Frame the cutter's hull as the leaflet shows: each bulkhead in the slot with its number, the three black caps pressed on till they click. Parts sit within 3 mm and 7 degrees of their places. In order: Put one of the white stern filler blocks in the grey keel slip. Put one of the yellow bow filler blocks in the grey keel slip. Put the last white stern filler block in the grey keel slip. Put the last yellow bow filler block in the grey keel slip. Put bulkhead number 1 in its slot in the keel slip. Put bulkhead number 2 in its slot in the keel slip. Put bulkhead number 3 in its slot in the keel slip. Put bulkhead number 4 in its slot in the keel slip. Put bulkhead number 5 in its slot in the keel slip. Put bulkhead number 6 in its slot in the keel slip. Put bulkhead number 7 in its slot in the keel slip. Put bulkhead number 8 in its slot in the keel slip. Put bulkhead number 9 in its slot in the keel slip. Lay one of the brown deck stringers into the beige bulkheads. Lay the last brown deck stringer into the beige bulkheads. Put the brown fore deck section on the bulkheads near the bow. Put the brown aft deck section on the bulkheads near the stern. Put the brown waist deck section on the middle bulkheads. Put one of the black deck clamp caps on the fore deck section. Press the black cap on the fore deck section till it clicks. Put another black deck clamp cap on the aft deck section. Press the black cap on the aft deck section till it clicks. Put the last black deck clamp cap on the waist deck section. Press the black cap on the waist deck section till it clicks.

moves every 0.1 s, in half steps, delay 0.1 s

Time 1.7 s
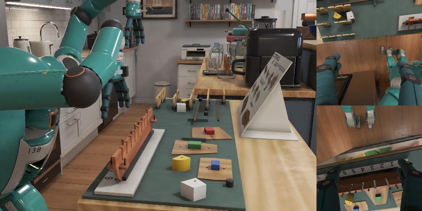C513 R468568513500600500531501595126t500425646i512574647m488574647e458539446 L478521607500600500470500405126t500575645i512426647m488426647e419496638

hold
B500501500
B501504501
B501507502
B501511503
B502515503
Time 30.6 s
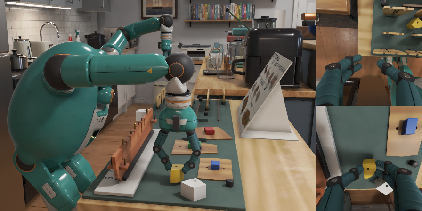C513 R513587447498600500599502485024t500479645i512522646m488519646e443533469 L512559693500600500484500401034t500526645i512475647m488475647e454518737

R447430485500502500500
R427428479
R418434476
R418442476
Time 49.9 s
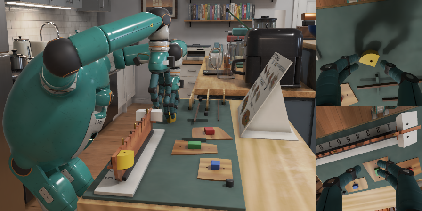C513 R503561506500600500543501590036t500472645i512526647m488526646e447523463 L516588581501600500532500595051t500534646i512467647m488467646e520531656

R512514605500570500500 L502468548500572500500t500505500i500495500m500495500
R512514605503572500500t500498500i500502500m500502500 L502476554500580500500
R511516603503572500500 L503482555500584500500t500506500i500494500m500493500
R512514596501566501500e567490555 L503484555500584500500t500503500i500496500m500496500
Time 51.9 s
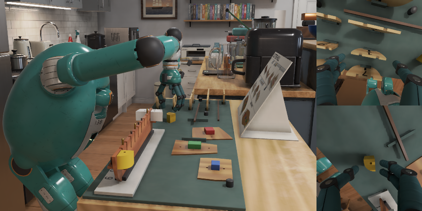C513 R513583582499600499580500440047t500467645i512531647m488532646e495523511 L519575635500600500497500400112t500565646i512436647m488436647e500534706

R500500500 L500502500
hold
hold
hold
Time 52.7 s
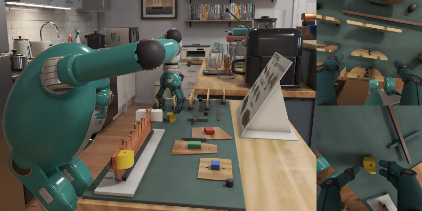C513 R513587582498600500582501443042t500470645i512529646m488530646e496525510 L519576636500600500494500400115t500567646i512435646m488435647e500534706

R500514500t500504500i500497500m500497500
Rt500501500i500499500m500499500
Rt500504499i500497499m500497499
Rt500501500i500499500m500499500
Rt500504500i500496500m500497500
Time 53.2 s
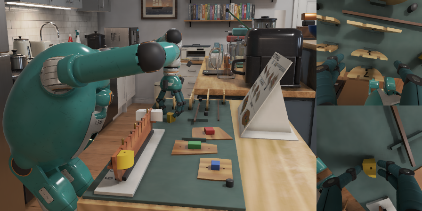C513 R513589582498600500582501443034t500474645i512526646m488526646e496527510 L519576636500600500494500400115t500567646i512435646m488435647e500534706

Rt500503501i500496501m500497501
Rt500503501m500496501
Rt500503500i500496500m500496500
Rt500501500i500498500m500499500
Rt500505499i500496499m500497499
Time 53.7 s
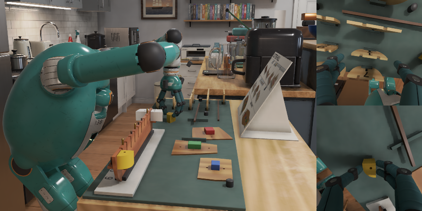C513 R513589582498600500582501443028t500477646i512522647m488523647e496527510 L519576636500600500494500400115t500567646i512435646m488435647e500534706

Rt500508498i500494498m500495499
Rt500509497i500493497m500494498
Rt500509497i500492497m500493498
R500498500i500492498
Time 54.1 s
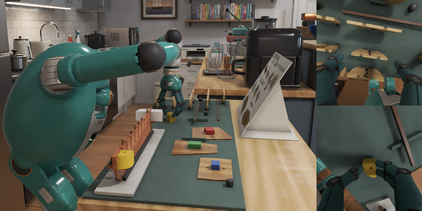C513 R513589582498600500582501443026t500479645i512521647m488522646e496527510 L519576636500600500494500400115t500567646i512435646m488435647e500534706

R499484499500502500500
R499468493500504500500
R493448473
R485436450500498500500
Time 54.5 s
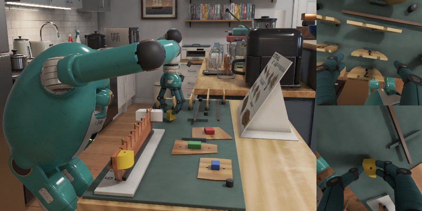C513 R513586582499600500581501442025t500479645i512521647m488521646e496525510 L519576636500600500494500400115t500567646i512435646m488435647e500534706

R480434430500496500500
R476440420500492500500
R475444416500492500500e448474428
R475448413499492501500e442474431
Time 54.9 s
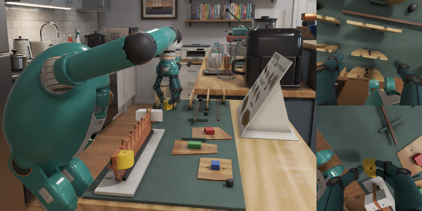C513 R509572568499600500583501444025t500479645i512521647m488521646e488520497 L519576636500600500494500400115t500567646i512435646m488435647e500534706

R476454412499490501500
R477466416499492501500
R481478435499494501500
R487488454499496501500
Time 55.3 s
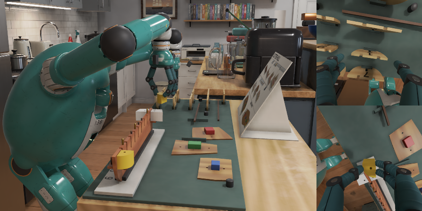C513 R504562549499600500586501449025t500479645i512521647m488521646e474516482 L519576636500600500494500400115t500567646i512435646m488435647e500534706

R491492462500496500500
R488492456500496500500
R480492433499494501500
R475490410499490501500
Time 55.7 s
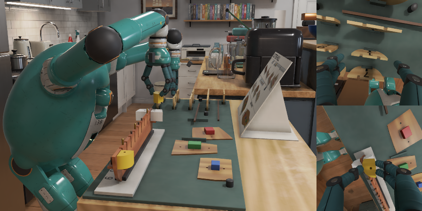C513 R501560539499600500588501452025t500479645i512521647m488521646e467517475 L519576636500600500494500400115t500567646i512435646m488435647e500534706

R474494401500490500500
R474498401500490500500
R472498399499490501500
R472498399499490501500
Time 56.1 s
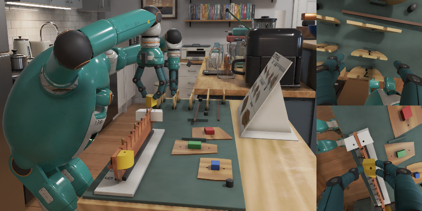C513 R495559519499600500591501459025t500479645i512521647m488521646e448519464 L519576636500600500494500400115t500567646i512435646m488435647e500534706

R472500399500490500500
R472500399499490499500
R472500399497490500500
R472500402499490501500
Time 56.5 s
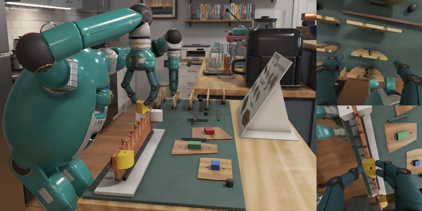C513 R488558497499600500594501466025t500479645i512521647m488521646e427520460 L519576636500600500494500400115t500567646i512435646m488435647e500534706

R472500402500490500500
R472500399499490499500
R472500399497490500500e453504503
R472500399499490501500
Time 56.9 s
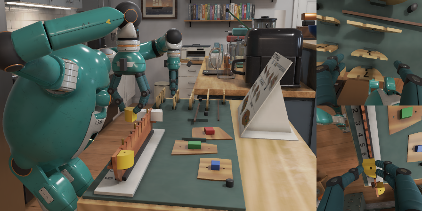C513 R482558475499600500596501473025t500479645i512521647m488521646e412519460 L519576636500600500494500400115t500567646i512435646m488435647e500534706

R472502399499490501500
R472504402499490501500
R476506418499492499500
R483510433499494499500
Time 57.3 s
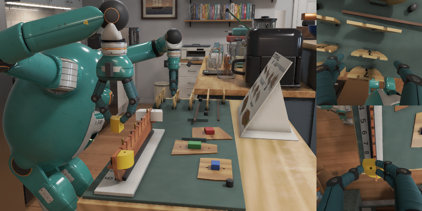C513 R475558453498600500598502480025t500479645i512521647m488521646e405520461 L519576636500600500494500400115t500567646i512435646m488435647e500534706

R488512456499496501500
R493516476499498501500
R496524487
R497530491499498499500
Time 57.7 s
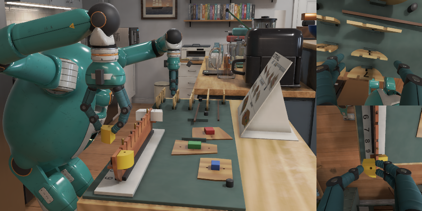C513 R472561443498600500599502483025t500479645i512521647m488521646e403520462 L519576636500600500494500400115t500567646i512435646m488435647e500534706

R499520496
hold
hold
R503508500500502500500
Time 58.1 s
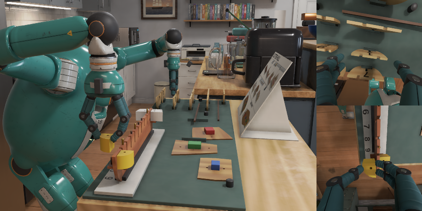C513 R472565441498600500599502484025t500479645i512521647m488521646e402519462 L519576636500600500494500400115t500567646i512435646m488435647e500534706

R507516499501502499500
R508516500
R507514499
R504510499
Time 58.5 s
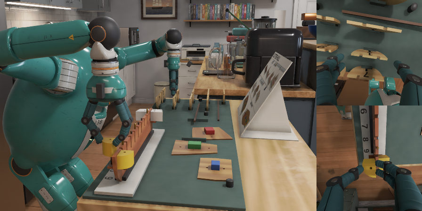C513 R473568441499600501599501483025t500479645i512521647m488521646e403520462 L519576636500600500494500400115t500567646i512435646m488435647e500534706

R503508500
R500508500
R500508500
R500508500
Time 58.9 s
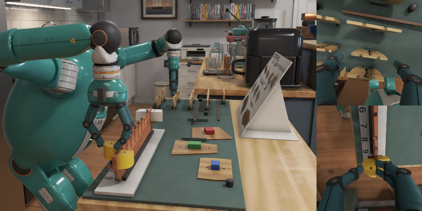C513 R473570441499600500599501484025t500479645i512521647m488521646e403520462 L519576636500600500494500400115t500567646i512435646m488435647e500534706

R500508500e499506499
R500506500e500508497
hold
hold
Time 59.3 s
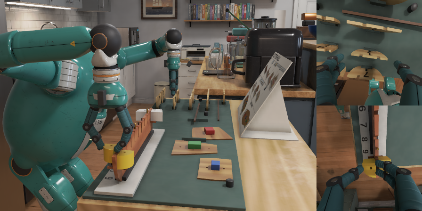C513 R473572441499600500599501483025t500479645i512521647m488521646e403520461 L519576636500600500494500400115t500567646i512435646m488435647e500534706

L500500500
Rt500506498i500494498m500495499
Rt500502500i500498500m500498500
Rt500499500i500501500m500501500
Rt500498500i500502500m500502500
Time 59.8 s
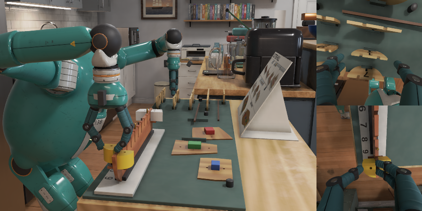C513 R473572441499600500599501484026t500478645i512521647m488522647e403521461 L519576636500600500494500400115t500567646i512435646m488435647e500534706

Rt500497500i500504500m500504500
Rt500496500i500505500m500505500
Rt500494500i500506500m500505500
Rm500504500
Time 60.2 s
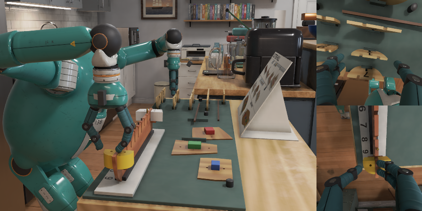C513 R473572441499600500599501484034t500475646i512525647m488526647e403521461 L519576636500600500494500400115t500567646i512435646m488435647e500534706

hold
Rt500498500
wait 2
R501486501 L501508499
R506472506t500501500i500499500m500499500 L501518499501500501500t500496499i500503500m500503499
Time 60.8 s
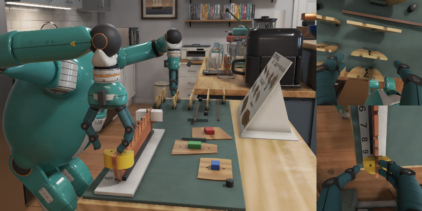C513 R473572441499600500599501484042t500470646i512529647m488529647e403521461 L519576636500600500494500400115t500567646i512435646m488435647e500534706

R525464526 L501528499t500496501i500503501m500502501
R546464548 L501530499t500497500i500504500m500502500
R560470562500500500500t500504499i500496499m500497499 L500526500i500502500m500501500e499504501
R565478568t500502500i500498500m500498500 L500518500t500496501i500504501m500505501
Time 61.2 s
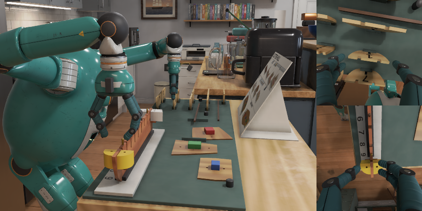C513 R479565447499600500599501484040t500471646i512528647m488528647e408520460 L519581635500600500494500400109t500563646i512438647m488437647e500536706

R567482569t500503499i500497499m500498499 L500510500t500495500i500506500m500505500
R561484566500500497500t500501500i500499500m500499500 Lt500490500i500510500m500511500
R544488549t500503500i500498500m500498500 Lt500494499i500499499m500500499
R529492530t500499500i500501500m500501500 Lt500499500i500501500m500501500
